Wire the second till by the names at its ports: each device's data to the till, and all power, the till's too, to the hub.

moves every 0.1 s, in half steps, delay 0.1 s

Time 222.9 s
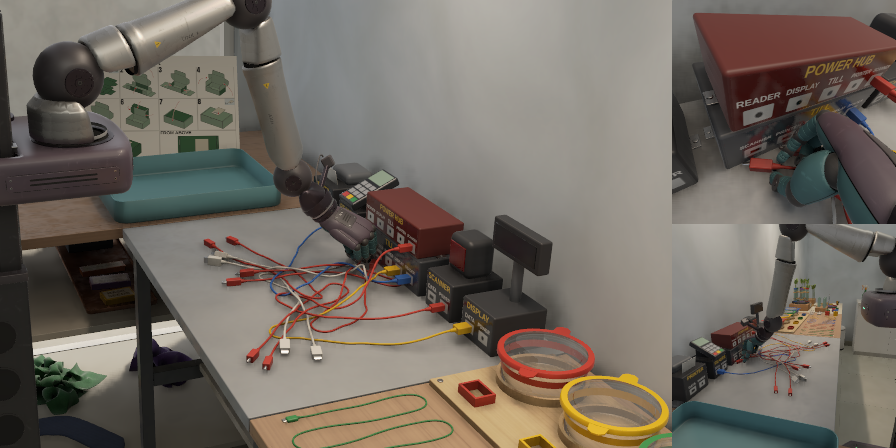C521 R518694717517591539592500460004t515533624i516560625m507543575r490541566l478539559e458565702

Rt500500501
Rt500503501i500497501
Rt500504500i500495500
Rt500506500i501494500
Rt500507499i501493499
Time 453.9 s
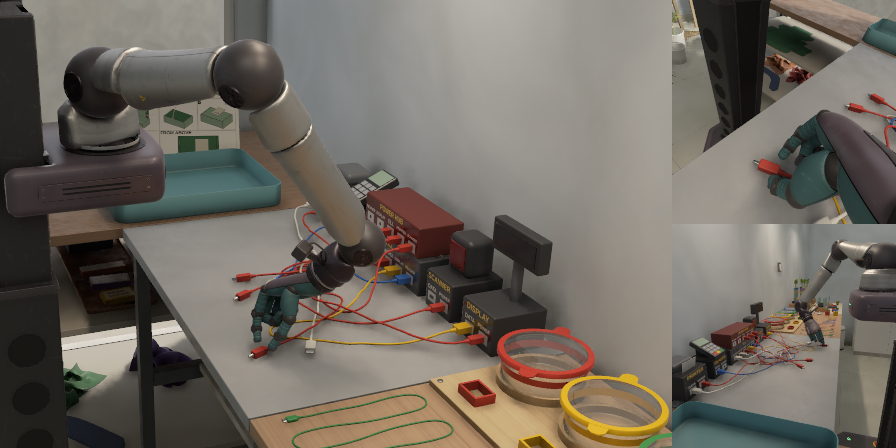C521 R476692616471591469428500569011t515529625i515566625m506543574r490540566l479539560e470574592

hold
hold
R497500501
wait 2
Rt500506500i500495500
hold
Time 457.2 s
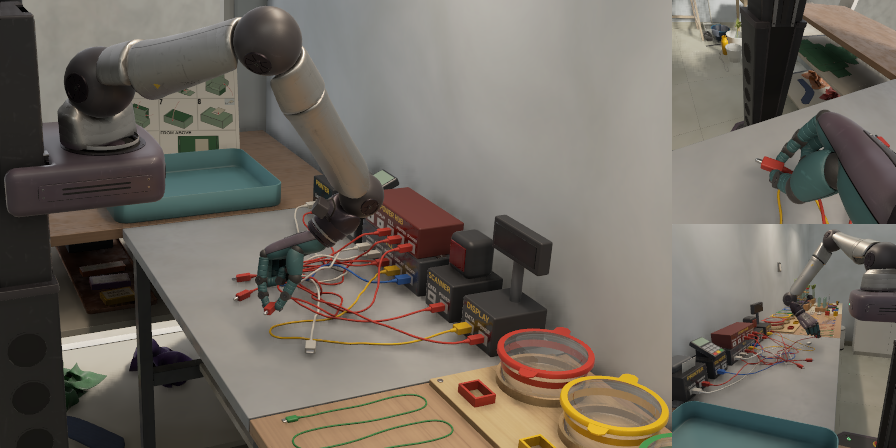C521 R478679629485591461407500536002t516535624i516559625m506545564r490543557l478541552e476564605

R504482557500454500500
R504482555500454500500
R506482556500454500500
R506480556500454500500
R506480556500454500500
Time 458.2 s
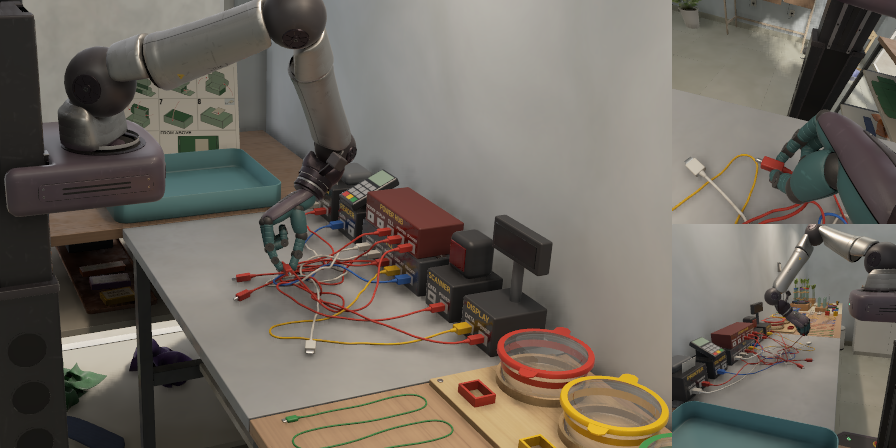C521 R482672653513591460405500469002t516535624i516559625m506545564r490543557l478541552e484559632

R506488556500454500500e507502560
R507492559500454500500e505500564
R507492560500454500500e503502563
R507496560500454500500e502502561
R507496560500454500500e500504560
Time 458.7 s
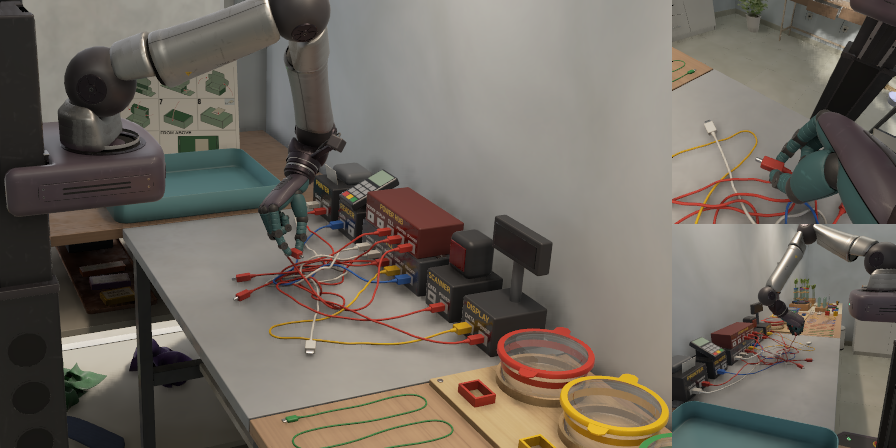C521 R485669666526591466421500439002t516535624i516559625m506545564r490543557l478541552e485559645

R509496561501454498500e499504559
R508496563501452498500
R509496561501452498500
R507496560500454500500
R509496561500454500500
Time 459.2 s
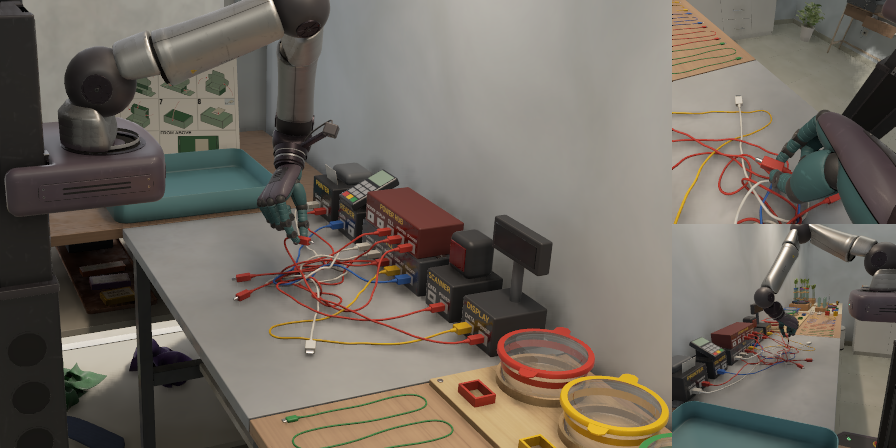C521 R487669679536591477446500416002t516535624i516559625m506545564r490543557l478541552e485559657

R509496561500454500500
R509496559500454500500
R509496559500454500500
R509496559500454500500
R509496559501454498500
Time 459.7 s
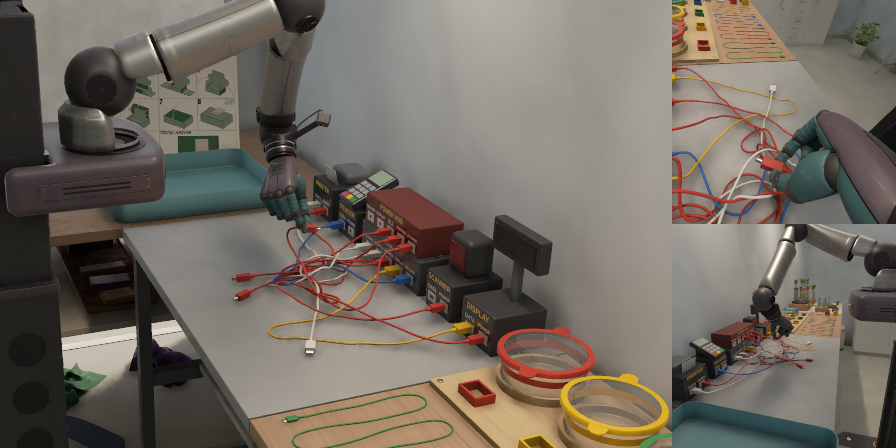C521 R489668693541591490477499403002t516535624i516559625m506545564r490543557l478541552e483559667

R509496559501454498500
R513498556502454501500
R525500546502454501500e496500511
R542504529500456500500
R561508508500460500500
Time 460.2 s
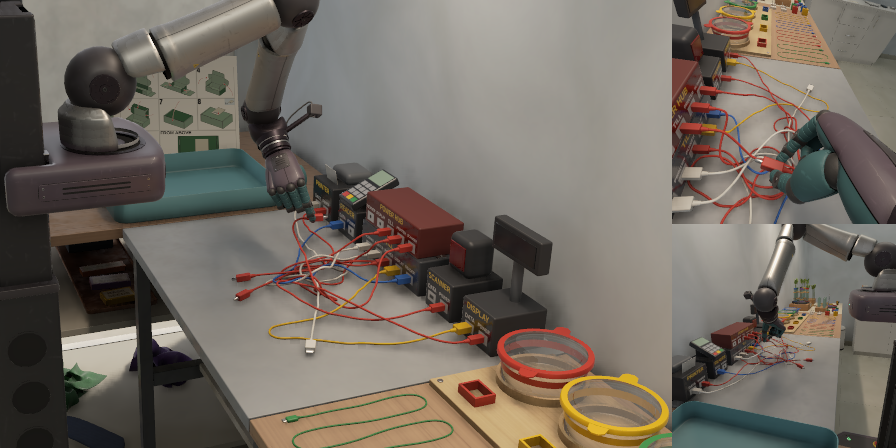C521 R492668706542591504510500401002t515535624i516559625m506545564r490543557l478541552e480559674

R577512495500464500500
R582516493503472499500
R578518498503480499500t502510497i501491497m500500499r500500499l500501499
R566518506501488498500t503511497i502489496
R551516511500494500500t502510497i501491497
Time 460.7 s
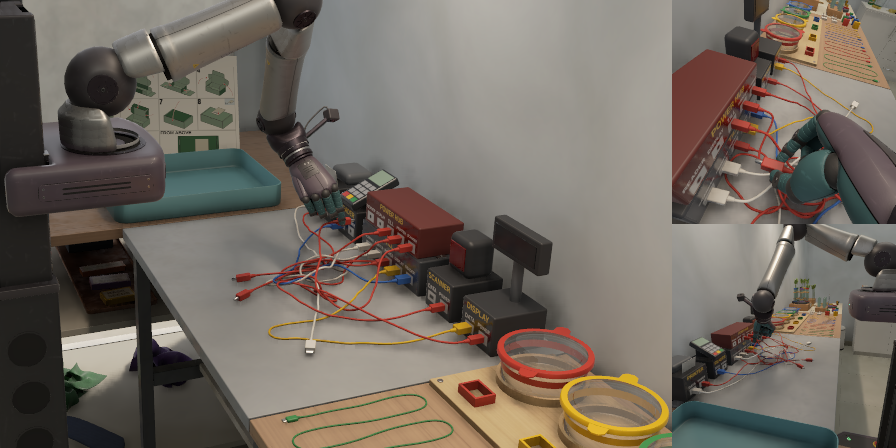C521 R507671708540591514534500406002t516535624i516558625m506545564r490543557l478541552e482559669

R532510510t502508498i501493498
hold
hold
hold
hold
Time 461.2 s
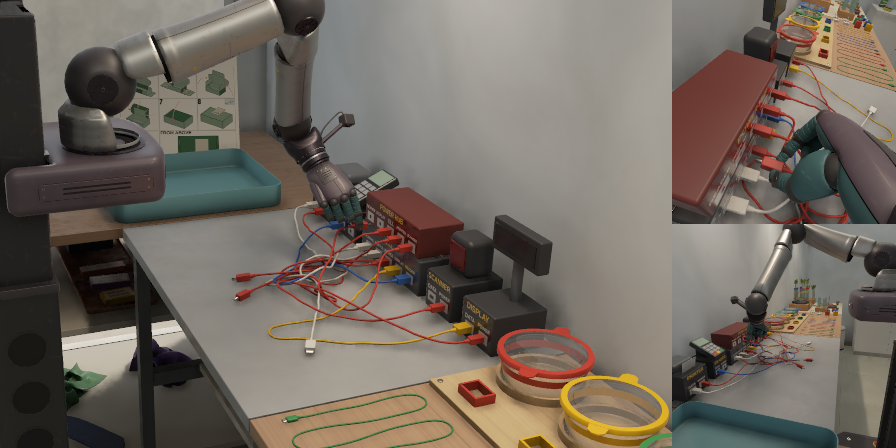C521 R514673710539591515537500407002t516535624i516559625m506545564r490542556l478542551e483561670

hold
hold
R496498499
hold
hold
R499498497
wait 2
R510500502500502500500
R519500507500504500500
R524500509
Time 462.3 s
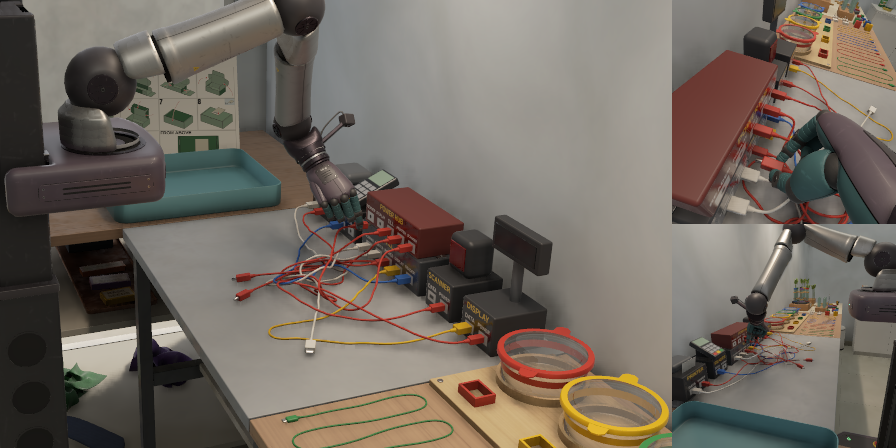C521 R515673710539591515536500407002t516535624i516559625m506545564r490542556l478542551e483561670

R524498509
R521498508501502498500
R515498506
R509498504
hold
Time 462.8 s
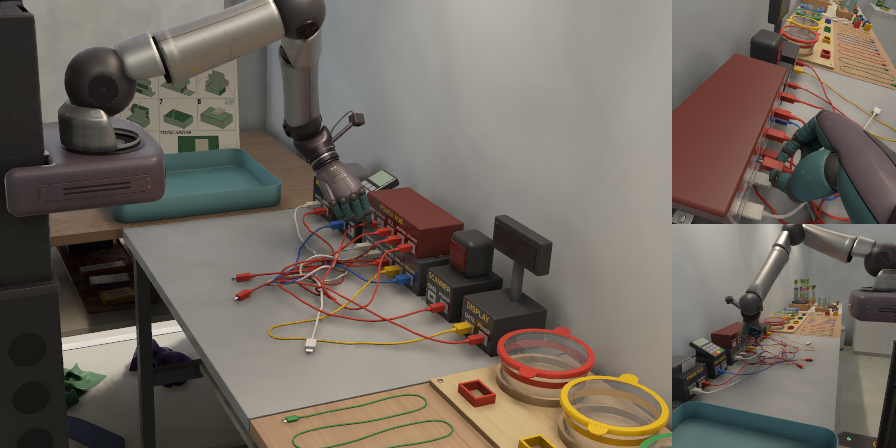C521 R519673712540591514534500406002t516535624i516559625m506545564r490542556l478542551e483563671

Rt502509498i502490497
Rt502511497i502488496
Rt502512496i502486495
Rt503514495i502485494m500500499
R504498501502504505500t505523490i505476489m500499500
R509496505506510513500t506533484i507467482
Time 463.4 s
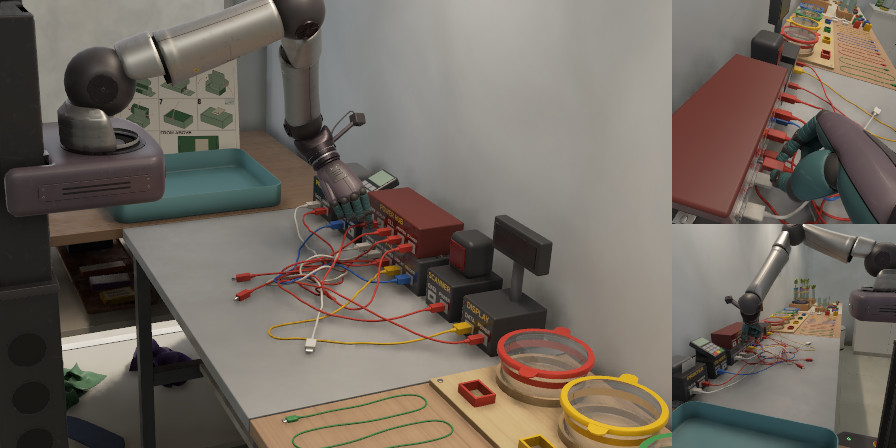C521 R520673712540591514534500406001t515536624i516559625m506545563r490542556l478542551e483563671

R512494509507516516500t506534483i507467481
R512496509508518507500i507466481m500501499
R510500508507512494500
R509506505506502485500r500501499
R509504504505492487500
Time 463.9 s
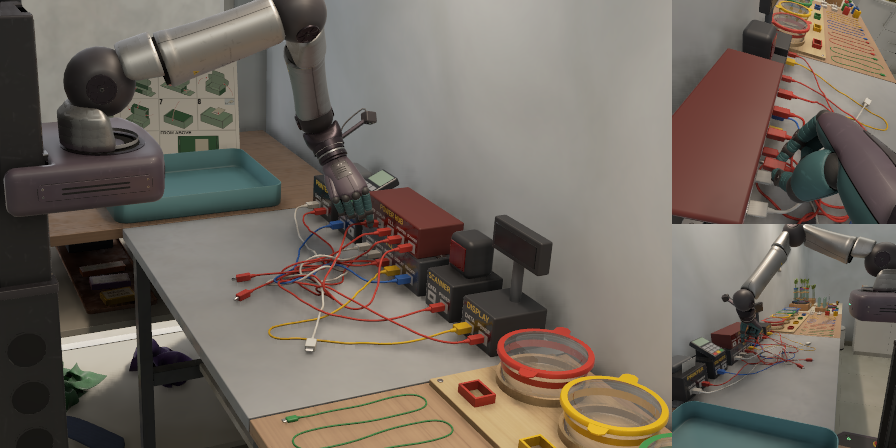C521 R520673713536592514525505403000t514537624i516558625m506545563r490542556l478542551e484564670

R515498501503486499500
R516492502498488510500
R517490506495498518500
R515494510498506512500t509532484i507466481
R511500511502512501500
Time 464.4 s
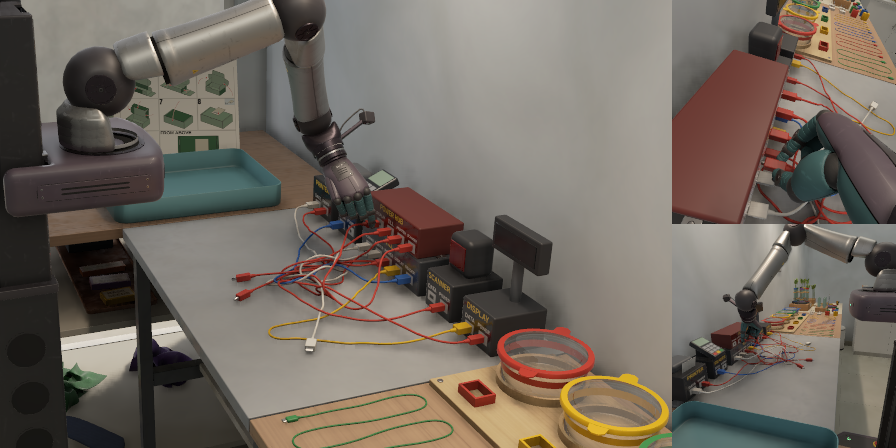C521 R521673713534593515530505405000t513538624i516559625m506545563r490543556l478542551e484563669

R509504510504508489500t506533483
R510504508506500485500
R512504507504494489500
R512500507503494497500
R512498507501496503500
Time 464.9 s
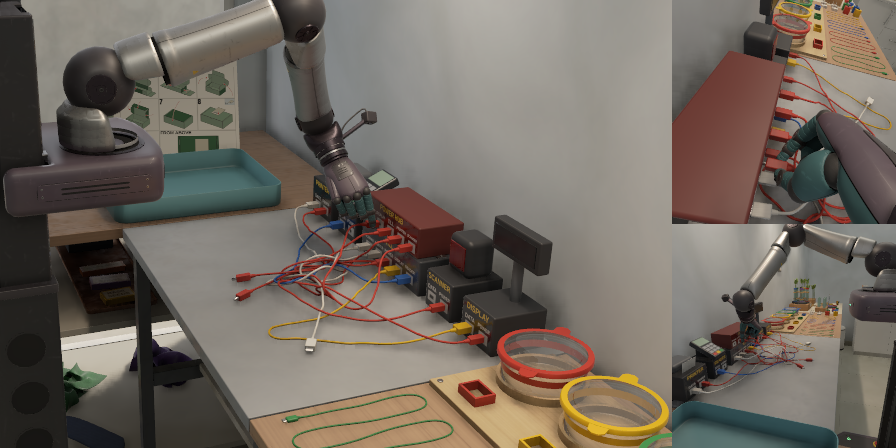C521 R521673713538592515526505404000t511539623i516559625m506545563r490543556l478542551e484564670

hold
hold
Rt510531484
hold
hold
R503498503t510526488i506470485
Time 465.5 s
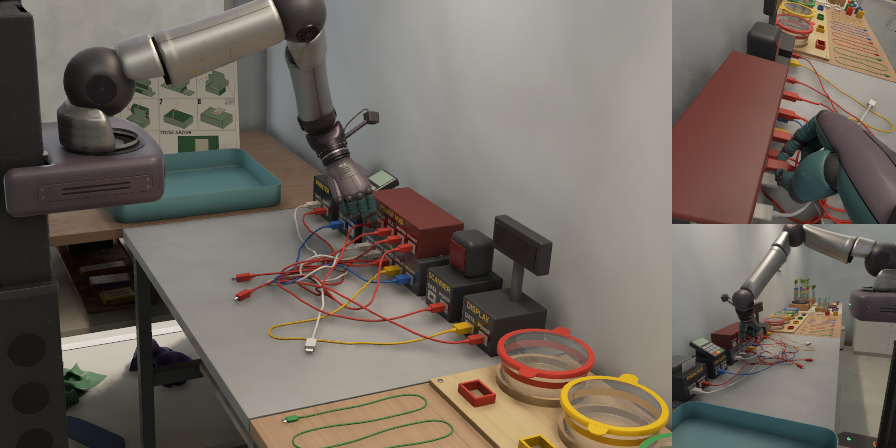C521 R522673713536592515527505404000t510539623i516559625m506545563r490543556l478542551e484564670

R501498498t508519493i504478491
Rt502507498i501492498
R501500496501498498500t499499500i500501500
R500500494t499498500i499503500
R497502492499496497500t500496500i500505500
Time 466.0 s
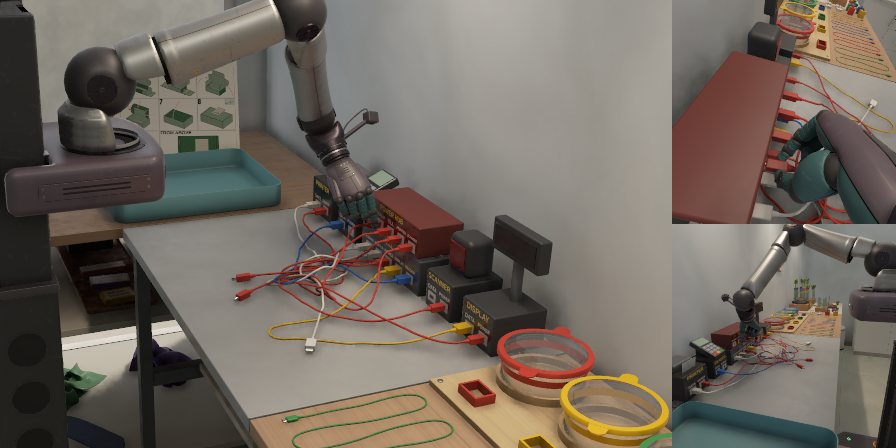C521 R522673713536592515528505404001t510537623i515561626m506545563r490543556l478542551e484564669

R487504489498492495500t503493500m500498504r500498504l501498503
R477506487494488493500t504496501i500499500m500499504r500499504l500499503
R473506487494486493500l500499502e499500504
R478506490496488494500t502501501m500498504r500500503l500500502
R486504492t502501500m500498504r500500503
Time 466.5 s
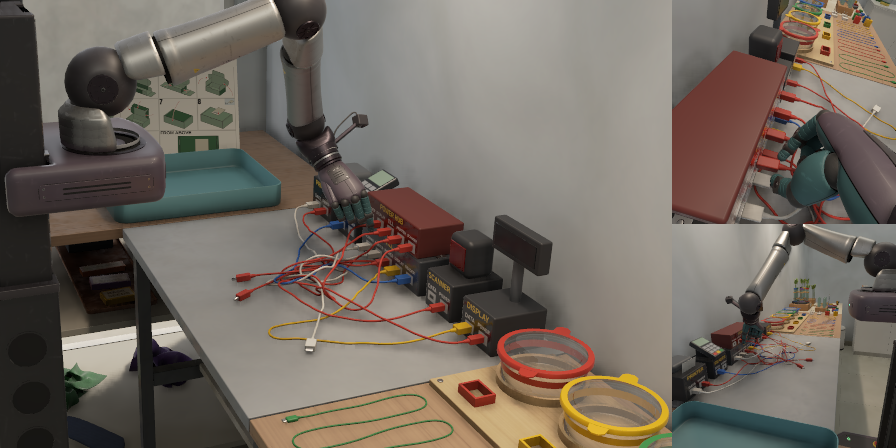C521 R519674711539591515534501406007t513531624i515563626m507544566r490542560l478541554e483563670

R493502495499496497500m500498504r500500503l501498504
Rm500500502r500500502
Rt501504500i501494500m500502505r500498504l501499504
hold
Ri501494500
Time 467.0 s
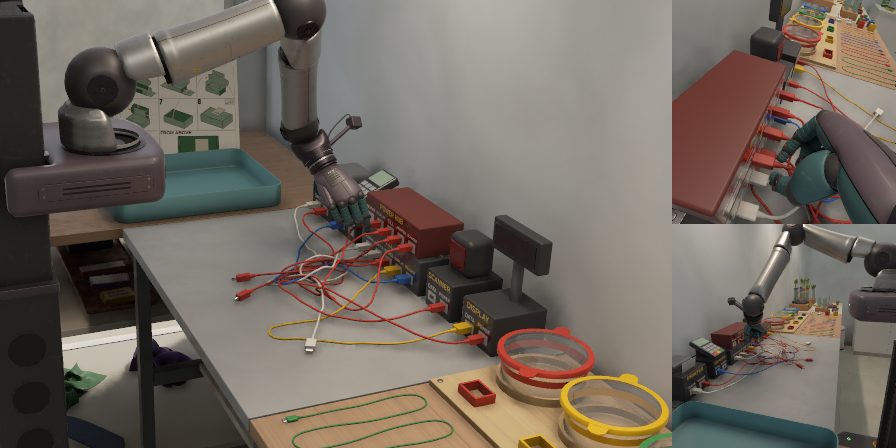C521 R518674711539591516537500407003t515534624i516560626m507543572r490541565l479539559e483563670

R499498497t500504500i501494500
Rt500504500i501494499
Rt500504500i500498499
Rt500501500i500495499
Rt500507498i501490497m500500498r500500499l500500499
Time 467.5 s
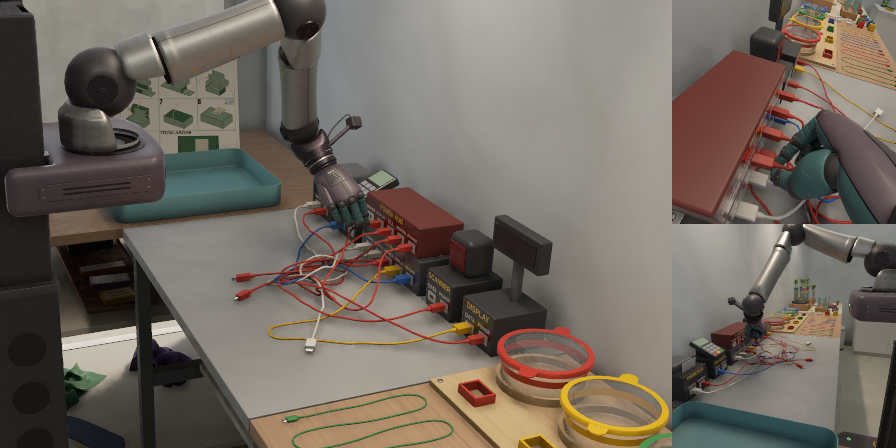C521 R518674710539591516537500407000t515537625i516555626m507544575r490540566l479539560e483563670

R499498497t501513495i503482494m500500497r500500497l500500497
Rt502518493i504478491
Rt502521493i504480492m500500497r500500497
Rm500500497r500500497l501501498
Rm500500497l501501498
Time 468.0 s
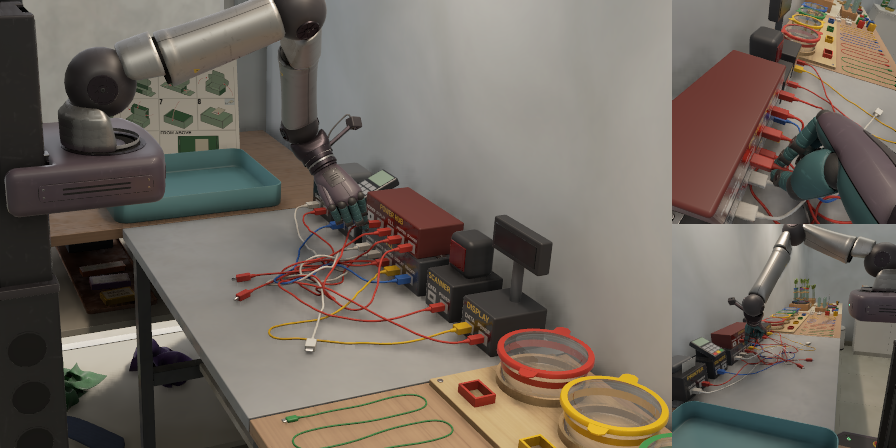C521 R518675710539591515537500407000t515537625i517551625m507544571r490540563l479539557e483563670

Rm500500497r500500497l501501498
Rm500500497r500500497l500500498
hold
Rm500500497r500501497l500500498
R501496503499504502500t503527488i505473486m500500497l500501498
R504492512497512507500t504530486i506471484
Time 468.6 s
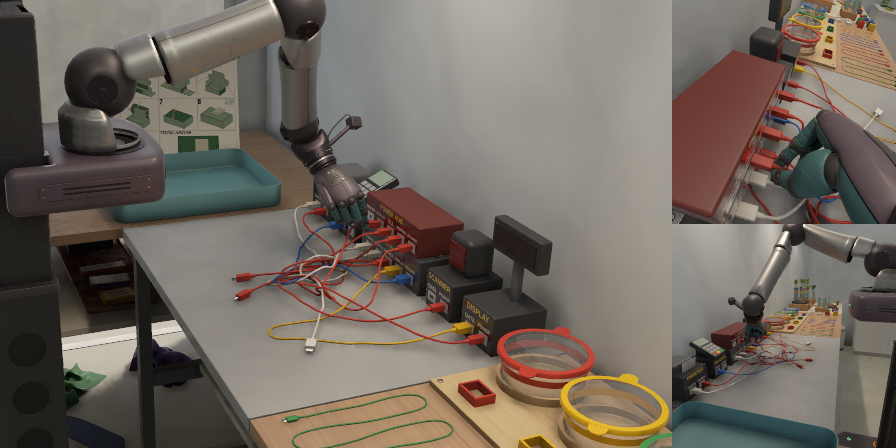C521 R518674710539591515537500407000t514537625i517551625m507544566r491540558l479540553e483563670

R506490517497518507500i506471484m500501498r499501499l500501499
R505492519499518502500l500501499
R507496516503510493500r499502499
R508500512506500485500
R512498509505490487500
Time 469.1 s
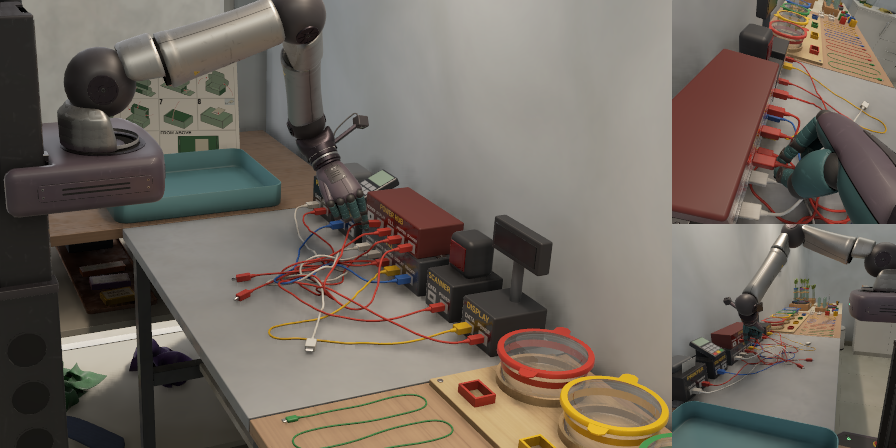C521 R518674711539592510527499404000t513542623i516553626m507545563r490542556l478542551e483565672

R515496506503486499500
R519490507499490508500
R519488512496498516500
R518488513498506510500
R516492515503510499500
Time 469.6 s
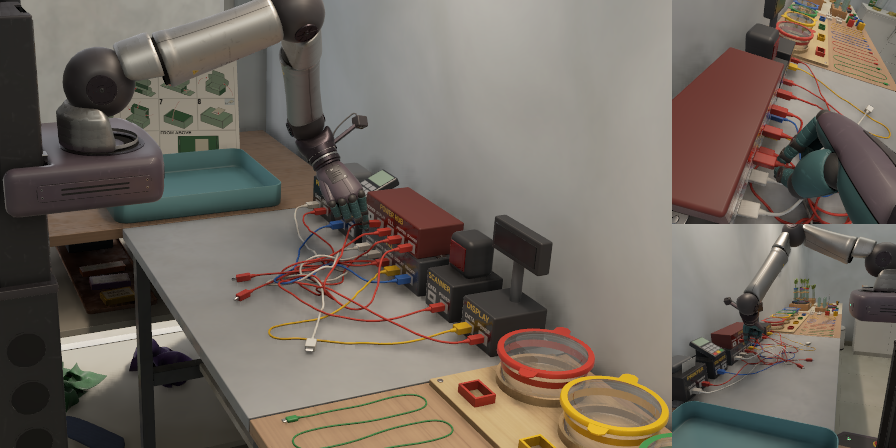C521 R518674712535593511531499405000t512542623i516554626m507545563r490543556l478542551e483565671

R514496514504506489500
R513496511506498485500
R513496509504494489500
R515494510504494495500
R517494511502496501500
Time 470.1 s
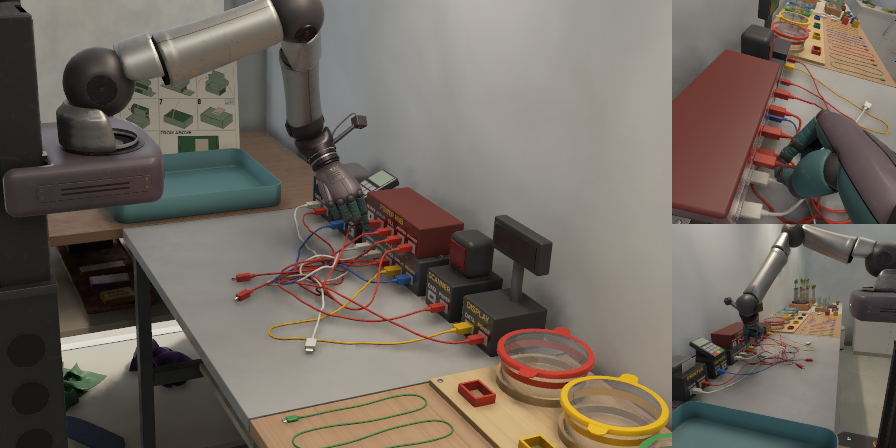C521 R518674712539591511529499404000t512542623i516554626m507545563r490543556l478542551e483565673

hold
hold
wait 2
R517492511501498498500
R517492511500498500500
R518494513501502496500
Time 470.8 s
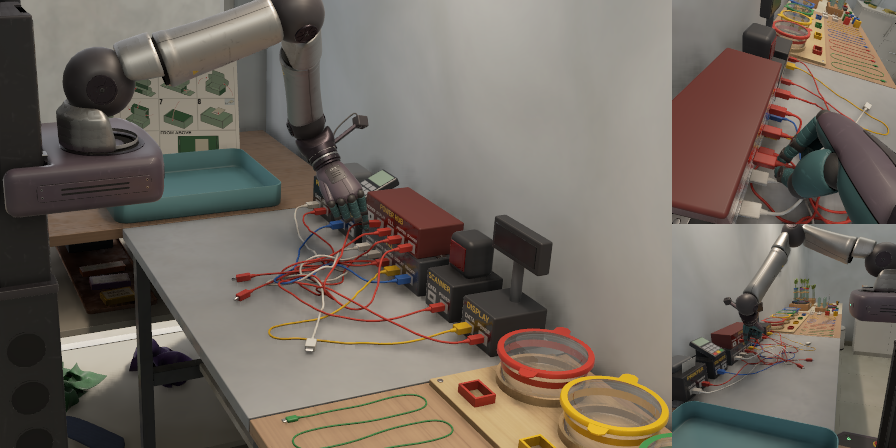C521 R518674712537592511529500404000t512542623i516554626m507545563r490543556l478542551e483565672

R518496515503506493500
R517498513505502487500
R517500511506494485500
R518496509505490491500
R520494510502490501500
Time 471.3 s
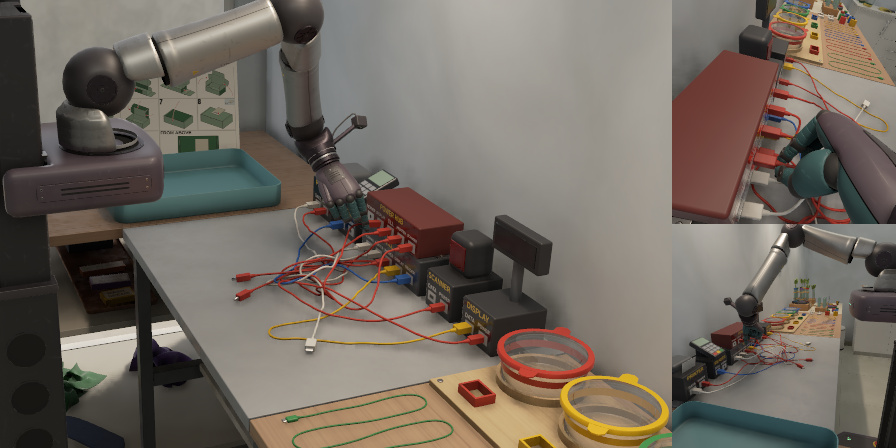C521 R518675712541591511527499404000t512543623i516554626m507545563r490543556l478542551e483566673

R518490509500496504500
R517492511
R517492513
hold
hold
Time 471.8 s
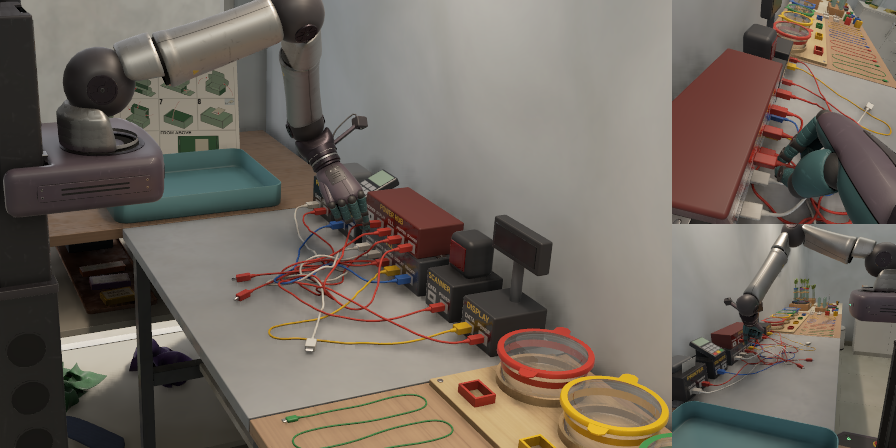C521 R519675712539592511530499404000t512543623i516554626m507545563r490543556l478542551e483565673

R509496505t507529485i508462479
R501498498t508535479i510457472
R499498497t507525487i507467482m500499503r500499502l500499501
Rt504504497i502491495m500500506r500498507l501498505
Rt503488501i499510499m500499510r500498508l501498507
Rt502486502i498513500m500499508r500499504l501498506
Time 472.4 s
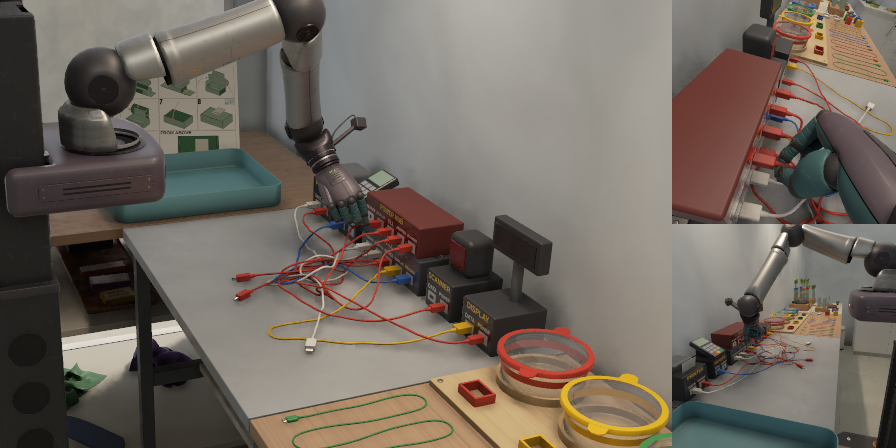C521 R519675711539591512530500405000t513542623i516552626m507544566r490541558l478541552e483565672

Rt502486502i498514500m500500502r500500502l500499504
Rt501492501i499510500m499500502r500500502l500500502
Rt500499500i500502500
R497496497i500498500r500500502
R490484494m500500501
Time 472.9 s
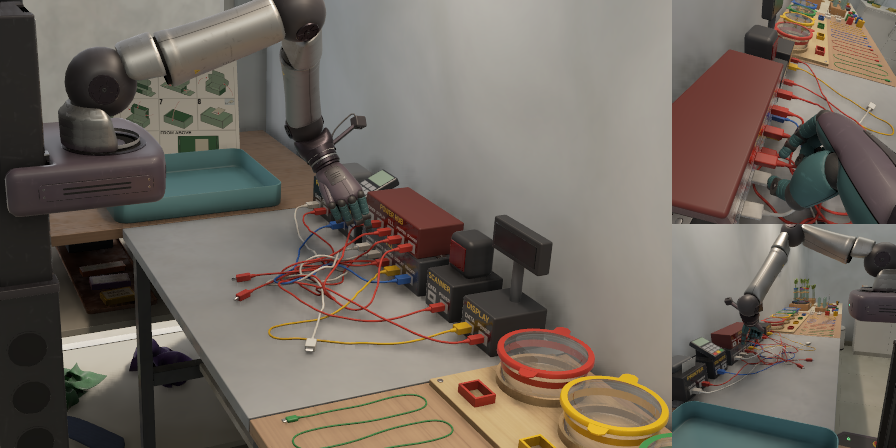C521 R519675712540591512530500405013t515527624i515567625m506544574r490540565l478539559e483564672

R479470488500502500500i500498500
R460456476500506500500
R446452462500512500500
R440468445500524500500
R445486432500536500500
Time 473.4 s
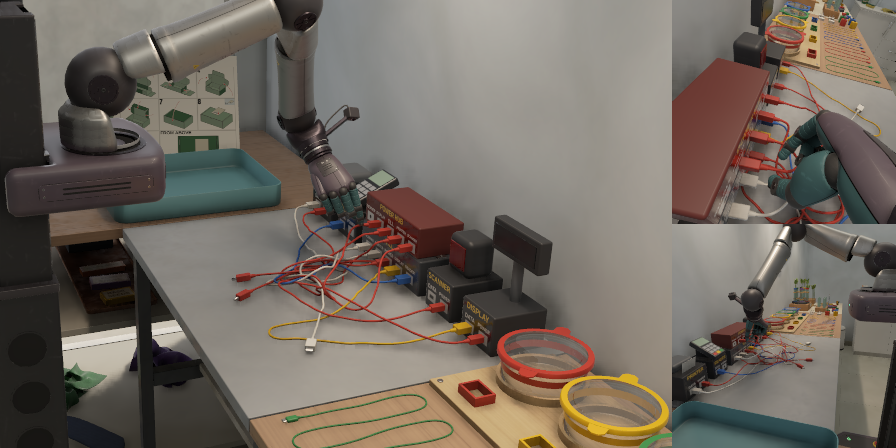C521 R513669709540591511528500404010t515529624i515565625m506544574r490540566l478539559e481558670

R456500425500544500500
R466504427500548500500t500497500i500503500
R474504428500550500500e512510468
R479504432500550500500
R483504432500550500500
